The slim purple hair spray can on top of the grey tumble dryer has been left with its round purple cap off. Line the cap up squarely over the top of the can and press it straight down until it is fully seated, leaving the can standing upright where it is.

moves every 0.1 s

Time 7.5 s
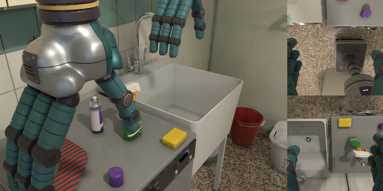C528 R531557464500600500438500422202t500381732i537616735m500616735r463616735e628429425 L474577344501600500562500579202t500620732i537383734m500383734r463383734e528418277

R501498499 L501498499
Li500497499r500497499
Li500483493r500483493
Li500472487r500472487
Li500462478r500462478
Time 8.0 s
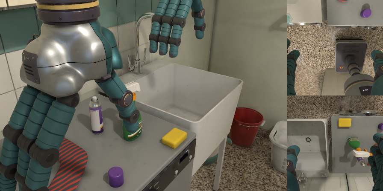C528 R531557464500600500438500422202t500381732i537616735m500616735r463616735e628429425 L474577344501600500562500579202t500620732i537362726m500383734r463362726e528418277

Li500473482r500473482
Li500481485r500481485
Li500490491r500490491
hold
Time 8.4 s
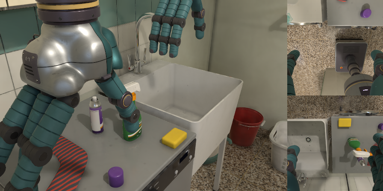C528 R531557464500600500438500422202t500381732i537616735m500616735r463616735e628429425 L474577344501600500562500579202t500620732i537338708m500383734r463338708e528418277

Lt500499500m500501500
L501500502t500494500m500506500
L502502505501500501500t500488500m500512500
L502504510t500489500m500512500
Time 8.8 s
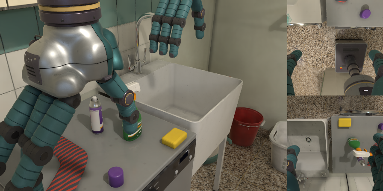C528 R531557464500600500438500422202t500381732i537616735m500616735r463616735e628429425 L474578345500600500562500579190t500611732i537336706m500392735r463336706e528418278

L502505514502501502500t500490500m500511500
L502507520503502503500t500493500m500511500
L504510523503502503500t500494500m500511500
L505512527504502504500t500494500m500511500
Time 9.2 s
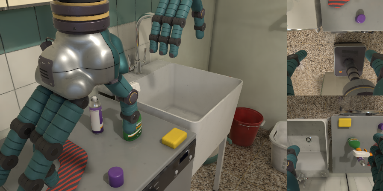C528 R531557464500600500438500422202t500381732i537616735m500616735r463616735e628429425 L475582354497600503563499577168t500602733i537336706m500406735r463336706e526419282

L504512530505503505500t500493499m500511500
L505513530506503506500t500492499m500511500
L505513530507503507500t500492499m500511500
L505514530508504508500t500492500m500512500
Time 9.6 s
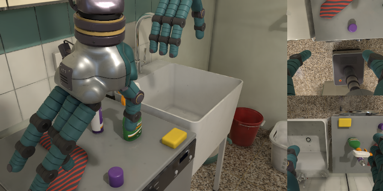C528 R531557464500600500438500422202t500381732i537616735m500616735r463616735e628429425 L475588367490599511567499574146t500593732i537336706m500419735r463336706e526421290

L505515530508504508500t500491500m500512500
L504516530508504507500t500491500m500512500
L504517529507503507500t500490500m500512500
L504519527507503507500t500490500m500512500
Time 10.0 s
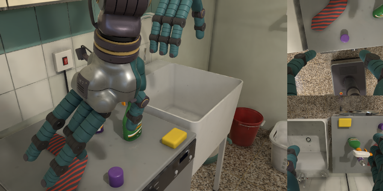C528 R531557464500600500438500422202t500381732i537616735m500616735r463616735e628429425 L476596379482596520571499571122t500584732i537336706m500434735r463336706e527423301

L505521526507503507500t500490500m500512500
L504524523506503506500t500490500m500512500
L504525521505502506500t500490500m500512500
L502526518504502506500t500490500m500511500
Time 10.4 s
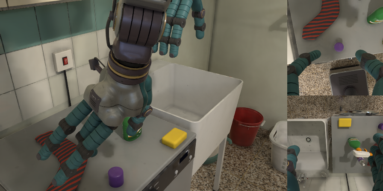C528 R531557464500600500438500422202t500381732i537616735m500616735r463616735e628429425 L477606389476593528574499568096t500573732i537336706m500448735r463336706e532427319

L502526515504501505500t500489500m500505500
L501525511t500488500m500504500
L501524508501500502500t500488500e515524543
R500498498 L501522506t500488500e511523536
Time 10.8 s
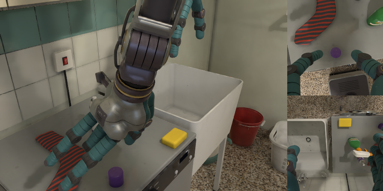C528 R531557464500600500438500422202t500381732i537616735m500616735r463616735e628429425 L477617394474592530575499567079t500560732i537336706m500453735r463336706e538435337

L501520503t500488500e507521530
L500516501t500497499i500502502m500507498r500502502e504518523
L500514500t500490498i500506505m500518496r500506505e502516518
L501511499t500497500i500499500m500499500r500499500e501514514
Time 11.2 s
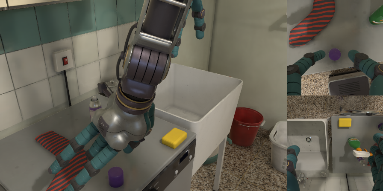C528 R531557464500600500438500422202t500381732i537616735m500616735r463616735e628429425 L477625395474592530575499567059t500551731i537339709m500463732r463339709e539441346

L500508499e501511511
L500504498e500508508
Le499506504
hold
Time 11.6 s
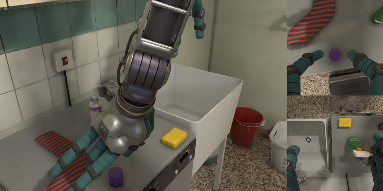C528 R531557464500600499438500422202t500381732i537616735m500616735r463616735e628429425 L477626395473591531575500567068t500550732i537336707m500454734r463336707e540444349

hold
hold
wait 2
L501498498
hold
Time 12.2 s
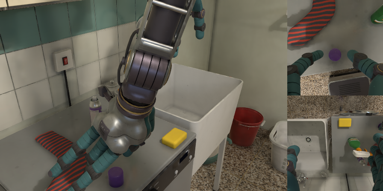C528 R531557464500600499438500422202t500381732i537616735m500616735r463616735e628429425 L477626395473591530574500567068t500550732i537336707m500454734r463336707e541444349

L501497498
L500498498
hold
hold
L501504497
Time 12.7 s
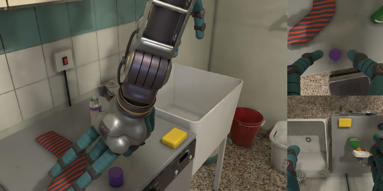C528 R531557464500600499438500422202t500381732i537616735m500616735r463616735e628429425 L477626395473591530574500567068t500550732i537336707m500454734r463336707e541443349

L502511496
L503519495
L502522496
L501521497500500501500
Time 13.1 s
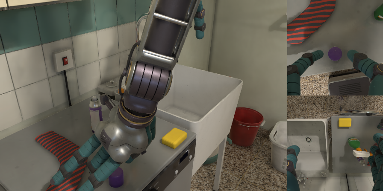C528 R531557464500600500438500422202t500381732i537616735m500616735r463616735e628429425 L478633394473591530574500567068t500550732i537336707m500454734r463336707e540449354

L501518498
L501513499
R501498498 L500509499
L500505498
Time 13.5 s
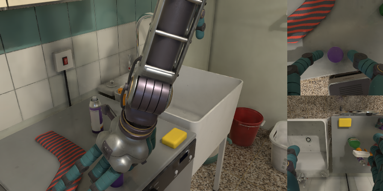C528 R531557464500600500438500422202t500381732i537616735m500616735r463616735e628429425 L478640394473591530574500567068t500550732i537336707m500454734r463336707e541455359

hold
hold
hold
hold
Lt500494500m500505500
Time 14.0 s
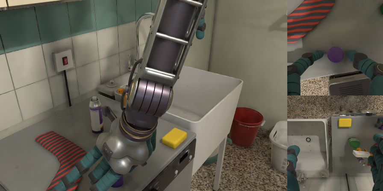C528 R531557464500600499438500422202t500381732i537616735m500616735r463616735e628429425 L478640394473591530575500567068t500550732i537336707m500454734r463336707e541456359

L500498499t500489500m500511500
Lt500488500m500512500
Lt500488500m500512500
Lt500497499i500501500m500504499r500501500
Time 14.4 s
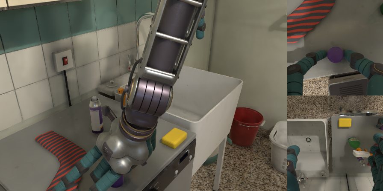C528 R531557464500600499438500422202t500381732i537616735m500616735r463616735e628429425 L478640394473591530574500567045t500539732i537336707m500465735r463336707e541456359

Lt500488497i500503503m500517495r500503503
Lt500479492i500507506m500533487r500507506
Lt500472490i500509507m500541483r500509507
L500495500i500511508r500511508
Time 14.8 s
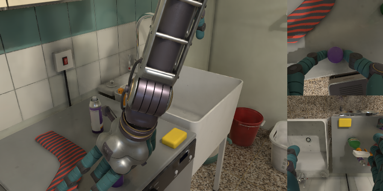C528 R531557464500600499438500422202t500381732i537616735m500616735r463616735e628429425 L478640394473591530574500567040t500536731i537344714m500468734r463344714e541456359

L499488503t500472490i500509506m500540483r500509506
L498476506t500473490i500504502r500504502
L496465510i500499499r500499499
L495455514t500474491i500496497r500496497e489468467
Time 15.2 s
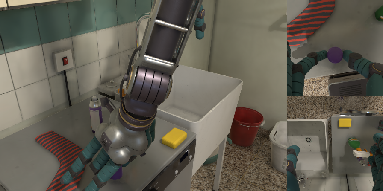C528 R531557464500600499438500422202t500381732i537616735m500616735r463616735e628429425 L477633396472591530574500567038t500535731i537363728m500468733r463363728e541449354

L493449517e485466459
L491447519t500475491m500539484e477469453
L487449520e470476449
L481451522e463485448
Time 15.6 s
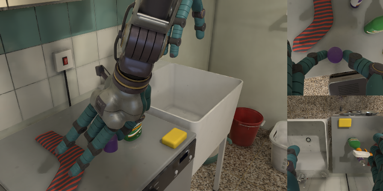C528 R531557464500600499438500422202t500381732i537616735m500616735r463616735e628428425 L474613404472591530574501567038t500535731i537364728m500468733r463365728e537436338

L474455523e459495451
L467461525t500476491i500494496m500538484r500494496e456505459
L461469526e456516470
L455478527e458525481
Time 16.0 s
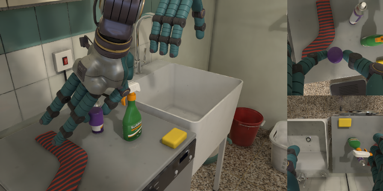C528 R531557464500600500438500422202t500381732i537616735m500616735r463616735e628428425 L463599413472592529574502567038t500535731i537365729m500468733r463365729e524435323

L452488526e461532491
L452495528e465537500
L454498530e470540507
L462499536e478541516
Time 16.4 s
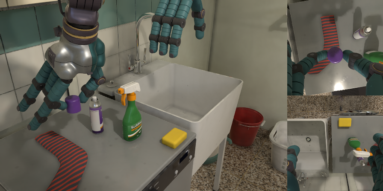C528 R531557464500600500438500422202t500381732i537616735m500616735r463616735e628428425 L442594426474592528575501567038t500535731i537365728m500468733r463365728e511448321

L475500544e488539526
L496500549e500532534
L518500549e512520536
L532499543
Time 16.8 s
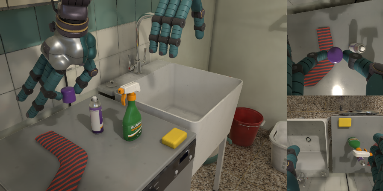C528 R531557464500600500438500422202t500381732i537616735m500616735r463616735e628428425 L436595441475592529575499566038t500535731i537365728m500468733r463365728e508461332

L537499537
L532500530
L527503524
L518506516
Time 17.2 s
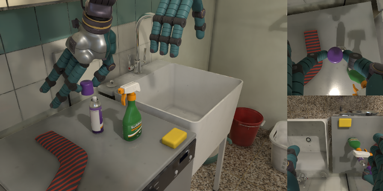C528 R531557464500600500438500422202t500381732i537616735m500616735r463616735e628428425 L449596457473592530574500567038t500535731i537365728m500468733r463365728e516461342

L513509509
L507508503
hold
L500498499
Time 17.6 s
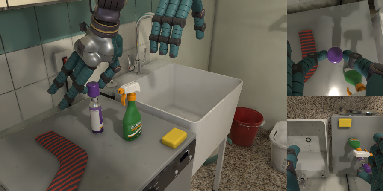C528 R531557464500600499438500422202t500381732i537616735m500616735r463616735e628428425 L453599460473591530575500567038t500535731i537365728m500468733r463365728e518463346

hold
hold
L501504499
L501509500
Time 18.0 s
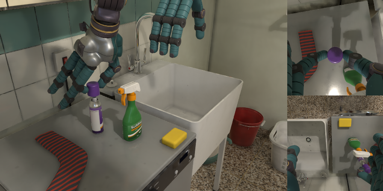C528 R531557464500600499438500422202t500381732i537616735m500616735r463616735e628428425 L453599461473591530575500567038t500535731i537365728m500468733r463365728e518463346

L501514500
L500514500
L500513499
L500510499e496513504
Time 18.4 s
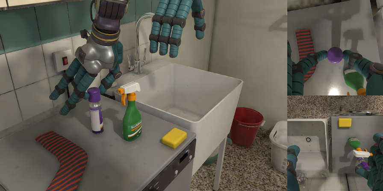C528 R531557464500600499438500422202t500381732i537616735m500616735r463616735e628428425 L453606461473592530575500567039t500535731i537365728m500468734r463365728e518467348

L501508498t500474491m500540483e495512503
L501507498
L501506498
L500505499
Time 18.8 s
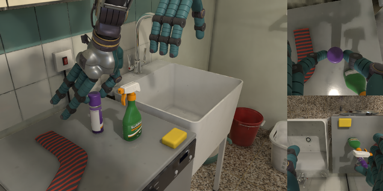C528 R531557464500600500438500422202t500381732i537616735m500616735r463616735e628428425 L453610461473591530575500567039t500536731i537365728m500468734r463365728e517469348

L500505499
L501508498
L501510498
L501511498
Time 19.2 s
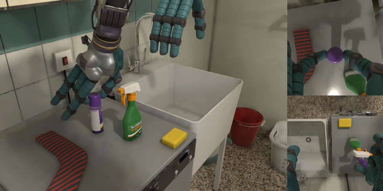C528 R531557464500600500438500422202t500381732i537616735m500616735r463616735e628428425 L453610461472591531575500567040t500535731i537365728m500468734r463365728e517470349

hold
hold
L500507498
L500504498t500473490m500542483
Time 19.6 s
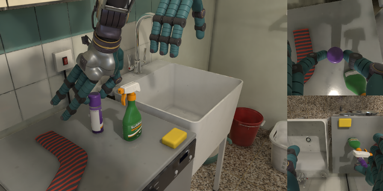C528 R531557464500600499438500422202t500381732i537616735m500616735r463616735e628429425 L453610461472591531575500567040t500535731i537365728m500468734r463365728e517470349

L500501498
L501498498
L501497498
L501496498
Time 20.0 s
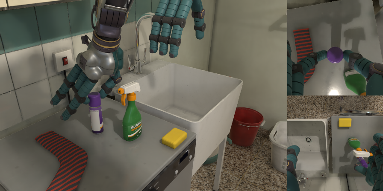C528 R531557464500600499438500422202t500381732i537616735m500616735r463616735e628429425 L453610461473591530575500567040t500536731i537365728m500467734r463365728e517469349

hold
L501496499
Lm500541483
hold
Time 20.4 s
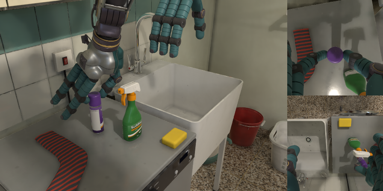C528 R531557464500600499438500422202t500381732i537616735m500616735r463616735e628428425 L453610461473591530575500567040t500535731i537365728m500467734r463365728e517469349

L500497498
hold
hold
L500496498t500474491m500540483
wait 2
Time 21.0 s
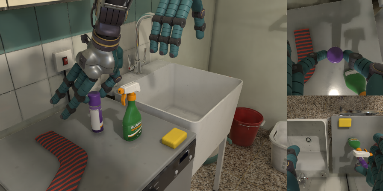C528 R531557464500600499438500422202t500381732i537616735m500616735r463616735e628428425 L453609461473591530575500567040t500535731i537365728m500467734r463365728e517469348

hold
hold
L501500498
L501501498
L501501498
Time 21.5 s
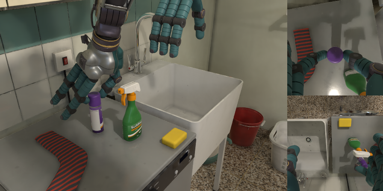C528 R531557464500600499438500422202t500381732i537616735m500616735r463616735e628428425 L453610461473591530575500567040t500535731i537365728m500467734r463365728e517469349

hold
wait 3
L500500499
hold
hold
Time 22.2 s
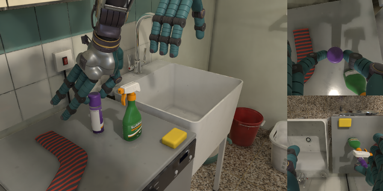C528 R531557464500600499438500422202t500381732i537616735m500616735r463616735e628428425 L453610461473591530575500567040t500535731i537365728m500467734r463365728e517469349

hold
Lt500487496i500497498m500521493r500497498
Lt500500501i500499500m500501500r500499500
Lt500501500m500499500
Lt500502500m500499500
Lt500502499m500499500r500499500
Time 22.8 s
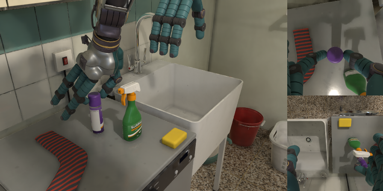C528 R531557464500600499438500422202t500381732i537616735m500616735r463616735e628428425 L453610461473591530575500567045t500538732i537364728m500465734r463364728e517469349

Lt500502500m500498500
Lt500509500i500486491m500491500r500487491
Lt500513500i500483488m500488500r500483488
Lt500510500i500486490m500491500r500485490
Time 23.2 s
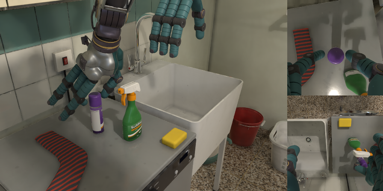C528 R531557464500600499438500422202t500381732i537616735m500616735r463616735e628428425 L453611461473591530575500567063t500547732i537353721m500456734r463355722e517469349

Lt500505500i500493495r500481485
Li500484487r500488490
Lr500490492
L500494498i500489491r500493494
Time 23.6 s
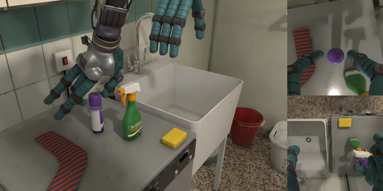C528 R531557464500600499438500422202t500381732i537616735m500616735r463616735e628428425 L453611461473591530575500567068t500550732i537339710m500454734r463340710e517469349

L501488498i500495495
L500478498
L500468497
L494465490
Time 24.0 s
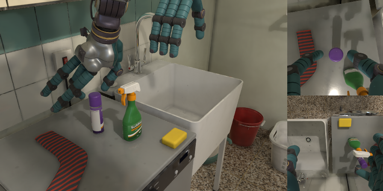C528 R531557464500600499438500422202t500381732i537616735m500616735r463616735e628428425 L453601461472591531575500567068t500550732i537337707m500454734r463336707e518465347

L484470479e487490480
L473480467e479495474
L466489461e476498471
L467495461e478501473
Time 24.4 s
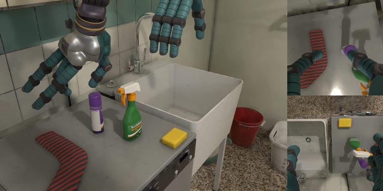C528 R531557464500600499438500422202t500381732i537616735m500616735r463616735e628428425 L443595448472591530575500567068t500550732i537336707m500454734r463336707e513459337

L471495465e480503477
L477495471e484504481
L482496477e487505486
L488496485
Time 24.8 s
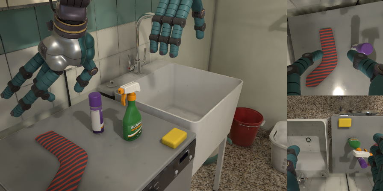C528 R531557464500600499438500422202t500381732i537616735m500616735r463616735e628429425 L434593438473591531575500566068t500550732i537336707m500454734r463336707e508457328

L494498492
hold
hold
hold
